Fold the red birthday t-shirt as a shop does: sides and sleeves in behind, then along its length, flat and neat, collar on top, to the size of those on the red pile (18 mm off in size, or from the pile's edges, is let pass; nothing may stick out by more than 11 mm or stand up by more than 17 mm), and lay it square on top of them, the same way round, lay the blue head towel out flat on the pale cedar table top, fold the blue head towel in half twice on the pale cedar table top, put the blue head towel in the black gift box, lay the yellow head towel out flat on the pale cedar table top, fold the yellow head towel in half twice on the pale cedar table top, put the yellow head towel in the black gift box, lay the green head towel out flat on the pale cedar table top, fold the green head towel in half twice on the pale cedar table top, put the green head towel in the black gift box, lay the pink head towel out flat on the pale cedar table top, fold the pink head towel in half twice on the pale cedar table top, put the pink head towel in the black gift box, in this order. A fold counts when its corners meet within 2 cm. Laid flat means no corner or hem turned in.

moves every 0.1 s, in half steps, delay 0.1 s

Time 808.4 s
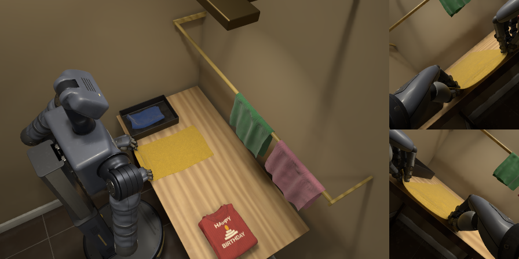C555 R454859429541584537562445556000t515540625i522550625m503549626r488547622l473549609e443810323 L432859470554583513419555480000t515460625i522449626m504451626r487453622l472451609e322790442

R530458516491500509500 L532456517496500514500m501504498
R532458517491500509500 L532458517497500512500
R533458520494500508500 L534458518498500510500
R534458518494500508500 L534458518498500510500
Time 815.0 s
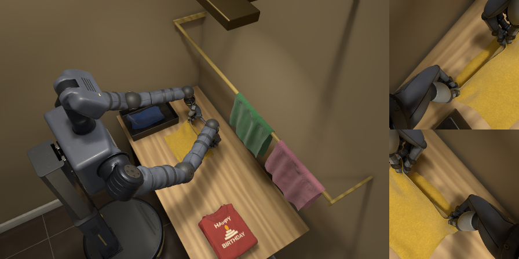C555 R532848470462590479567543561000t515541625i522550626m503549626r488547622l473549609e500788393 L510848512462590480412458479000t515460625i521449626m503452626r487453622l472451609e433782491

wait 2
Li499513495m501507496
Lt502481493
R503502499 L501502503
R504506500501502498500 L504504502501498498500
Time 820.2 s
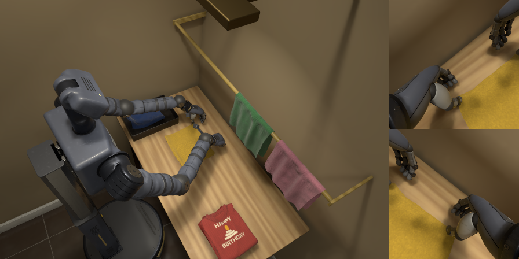C555 R544856476495599511580497560035t515522624i521572625m504572625r488573622l472574609e496797383 L522857517505599490405502468035t515478624i521428625m504428625r487428622l472425609e423793488

R493482497496498503500 L493480497498500504500
R489482495498498504500 L487482494498500504500
R485484491498500504500 L486482491498500504500
R482484492498500504500 L483484490498500504500
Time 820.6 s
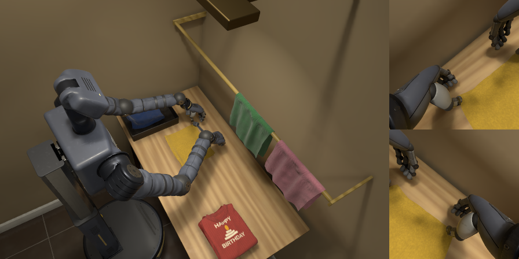C555 R543852475492599509580501560035t515522624i521572625m504572625r488573622l472574609e496797381 L520852516502599488405499468035t515478624i521428625m504428625r487428622l472425609e421794490

R482484492498500504500 L481486489498502504500
R482486492496500503500 L482488492498502504500
R485490491496500503500 L485490493498500504500
R487494494 L487494494
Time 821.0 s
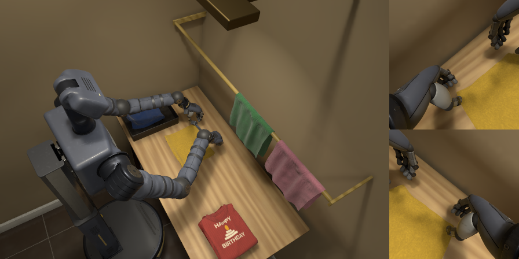C555 R539849473490599507580503560035t515522624i521572625m504572625r488573622l472574609e496798378 L516849514500599487405496468035t515478624i521428625m504428625r487428622l472425609e417795490

R491496496 L492496494499500502500
L496496498
L498498499
hold
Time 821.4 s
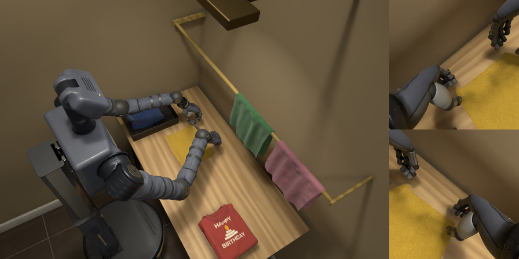C555 R537848472490599507580504560035t515522624i521572625m504572625r488573622l472574609e496799378 L515848513499599487405495468035t515478624i521428625m504428625r487428622l472425609e416796491

hold
R499500497499494502500
R498500495499490502500 L501500503500498500500
R500500491500484500500 L503500504499496502500
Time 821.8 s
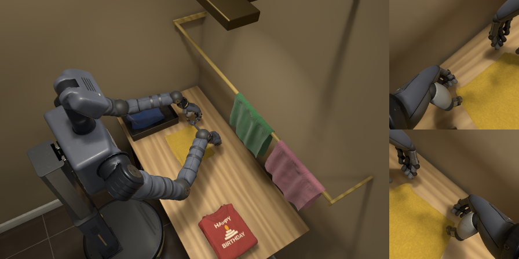C555 R537848472489599506577505563035t515522624i521572625m504572625r488573622l472574609e496798377 L515848513499599487406495468035t515478624i521428625m504428625r487428622l472425609e416796491

R499500488500480500500t500501500i500499500m500499500r500499500l500499500 L504500502497494501500i500501500m500501500l500501500
R498502486500474500500 L504502502497494501500
R495502487499470502500 L501506503497494501500t500498500i499500500m501500500r500501500
R496504485499468502500t501505500i500498500m500499500 L503506504496492500500t500499500i500501500m500501500
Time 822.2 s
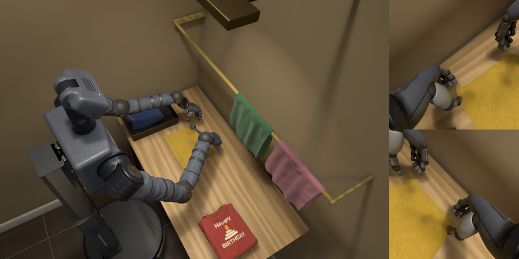C555 R536849469488599504567505574034t515522624i521571625m504571625r488572622l472574609e498798374 L515849514499599485407493464034t515478624i521429625m504429625r487428622l472426609e417795490

R497506488499468502500t500501500i500499500m500499500r500499500l500499500 L503508504496492500500i499500500m501500500r500502500l500501500
R497508488499468502500t500504500i500497500m500498500 L503510504498492499500t501495499i500503500m500502500
R496508489499468502500t500499500i500499500m500499500r500499500l500499500 L501510503498492499500t501500500i500499500m500499500l500502500
R497508488500468500500r500499500 L499512502497492501500t501495499i500503500m500501500
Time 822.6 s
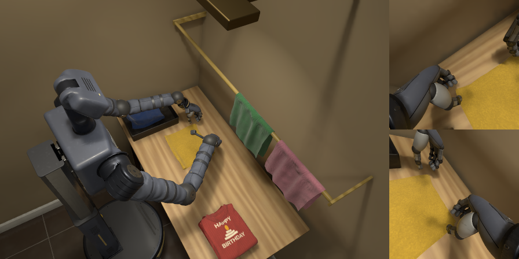C555 R535850466486599499544507589028t515526624i521569625m504570625r488571622l472573609e502795371 L516851515500598482409492458029t515475624i521431625m504430625r487430622l472427609e418796489

R496510489500468500500i500501500 L499512502497492501500t500501500i501500500m500501500
R496514489499470502500 L500514500i500501500
R495516491499474502500 L500518500t499502501
R495522491500478500500 L500522500500498500500
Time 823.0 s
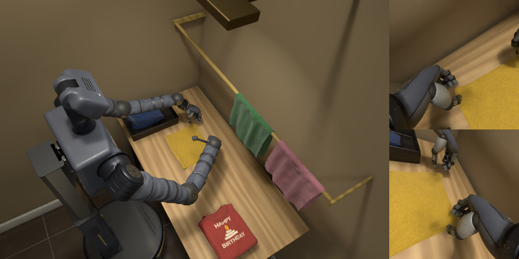C555 R535853464486599496526507596030t515524624i521569625m504570625r488570622l472573609e504794370 L516854515500598481411491455029t515475624i521431625m504431625r487430622l472428609e418796488

R494528493500478500500 L500524500
R496530494500480500500 L500524500500500500500
R497526496500484500500 L500522500
R497520496500488500500 L500516500
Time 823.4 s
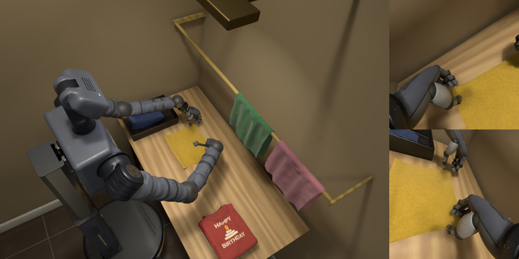C555 R534858463487599494511507599030t515524624i521570625m504570625r488570622l472573609e504793372 L516859515500598481411491455030t515476625i521431625m504431625r487430622l472428609e420796487

R497514496500492500500 L500512500
R499508497 L500506500
hold
hold
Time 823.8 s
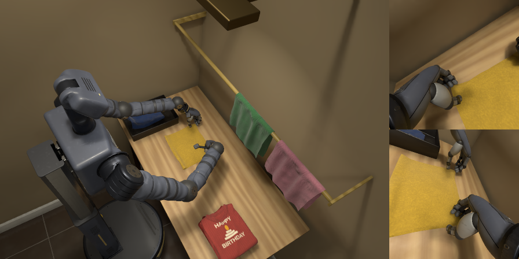C555 R534861462487599494506507600030t515524624i521570625m504570625r488570622l472573609e504793374 L516861515500598481411491455030t515476625i521431625m504431625r487430622l472428609e421796487

hold
hold
hold
R497500501
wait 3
R501502498 L500502500
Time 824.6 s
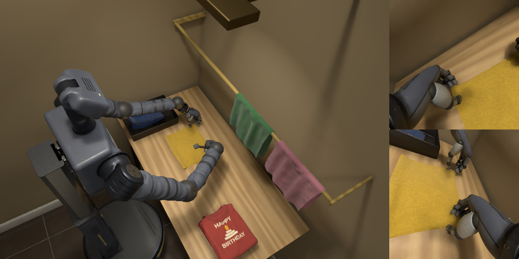C555 R533861462487599494506507600030t515524624i521570625m504570625r488570622l472573609e504793374 L516861515500598481411491455030t515476625i521431625m504431625r487430622l472428609e421796487

R501506498 L500508500
R500510500 L501510498
R499512502 L498512499
R500510500
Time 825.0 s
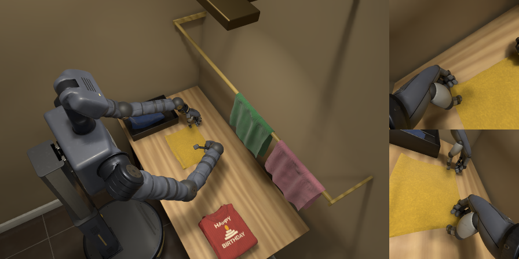C555 R533863462487599494506507600030t515524624i521570625m504570625r488570622l472573609e503794374 L516862515500598481411491455030t515476625i521431625m504431625r487430622l472428609e421796486

R500506500 L500502500
hold
R499502497
hold
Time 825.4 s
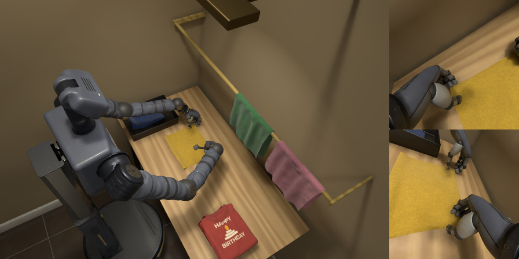C555 R533863462487599494506507600030t515524624i521570625m504569625r488570622l472573609e503794375 L516863515500598481411491455030t515476625i521431625m504431625r487430622l472428609e421795486

L500502500
hold
Rm500501501
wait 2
L498500499
L496500498
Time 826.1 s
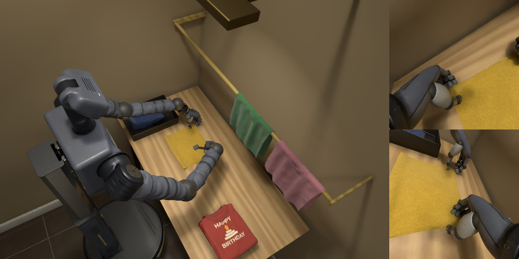C555 R533863462487599494506507600030t515524624i521570625m504569625r488570622l472573609e503794375 L516863515500598481411491455030t515476625i521431625m504431625r487430622l472428609e421796486

L495500497
Rm499502501 L495500497
L493500497
L495500497
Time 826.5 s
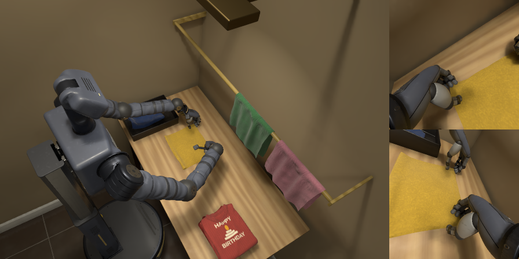C555 R533863462487599494506507600030t515524624i521570625m504569625r488570622l472573609e503794375 L515863514500598481411491455030t515476625i521431625m504431625r487430622l472428609e420796486

L495500497
Rm500502501
L496502498
L496500498
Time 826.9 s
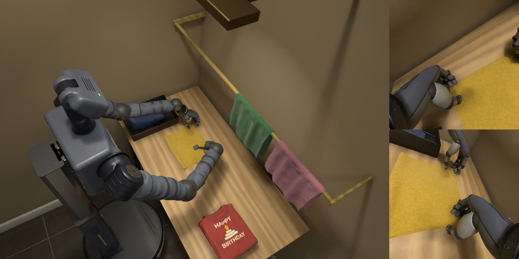C555 R533863462487599494506507600030t515524624i521570625m503569625r488570622l472573609e503794375 L514863514500598481411491455030t515476625i521431625m504431625r487430622l472428609e418797486

hold
Rm500502501
hold
Rm501502501
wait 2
L500496500
L500490500
